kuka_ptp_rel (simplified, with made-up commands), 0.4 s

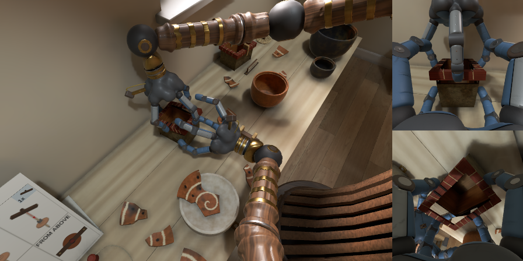R joints 17 60 -64 61 63 -105 143, 758 -91 115, -26 7 -96, -27 -96 0, 110, tips 0 -62 178, 78 3 178, 0 67 179, -79 4 179. L joints 24 58 -127 99 -46 -81 -110, 699 -78 124, 97 -26 -1, -18 -69 71, 150, tips 0 85 179, 82 0 179, 2 -85 178, -86 2 178. Torso joints 412. Base. Camera 546 334 720, 17 -53 -83, -96 -29 -2

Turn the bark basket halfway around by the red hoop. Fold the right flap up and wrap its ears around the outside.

R: PTP_REL {A1 0.04, A2 -0.02, A3 0.00, A4 0.10, A5 -0.01, A6 -0.03, A7 0.05}
R: GRIP(94.6)
R: SET_middle({middle_x -1.3, middle_y 0.1, middle_z 0.1})
R: SET_ring({ring_x -2.0, ring_y 0.0, ring_z 1.0})
L: PTP_REL {A1 -0.31, A2 -0.12, A3 0.20, A4 -0.92, A5 -0.02, A6 0.45, A7 0.44}
L: GRIP(132.6)
L: SET_thumb({thumb_x 0.0, thumb_y -9.7, thumb_z 0.0})
L: SET_index({index_x -13.1, index_y 0.0, index_z -1.2})
L: SET_middle({middle_x 0.7, middle_y 12.3, middle_z -0.5})
L: SET_ring({ring_x 12.7, ring_y -0.3, ring_z -0.4})
